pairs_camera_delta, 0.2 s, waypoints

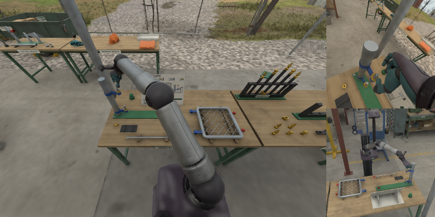R -334 -166 765, -19 72 67, -58 -63 52, 27, tips 16 18 107, 16 76 108, 6 44 74, -10 40 66, -22 39 59. Base. Head 0 50. Camera 1611, 0 -64 -77

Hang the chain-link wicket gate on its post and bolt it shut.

position x=+1 y=-4 z=-4 rotation rx=-0.1 ry=+0.0 rz=+0.0 grip=+1 thumb thumb_x=+0 thumb_y=+0 thumb_z=+0 index index_x=+0 index_y=+0 index_z=+0 middle middle_x=+0 middle_y=+0 middle_z=+0 ring ring_x=+0 ring_y=+0 ring_z=+0 little little_x=+0 little_y=+0 little_z=+0 | base forward=+0 left=+0 turn_left=+0.0 | head pan=+0.1 tilt=+0.1
